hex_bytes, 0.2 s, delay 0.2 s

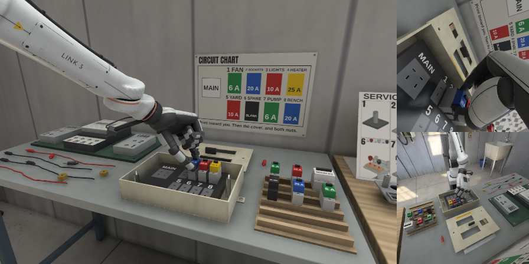R -18 293 629, 51 85 -14, 33 -4 94, 16, tips 19 41 176, 21 93 178, 9 64 89, -14 61 79, -31 60 72. Base. Camera 1189, 0 30 95, 100 1 0

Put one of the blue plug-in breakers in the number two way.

7FC8027FC800800800FE4800800800800800800800800800800800800800800800800800800
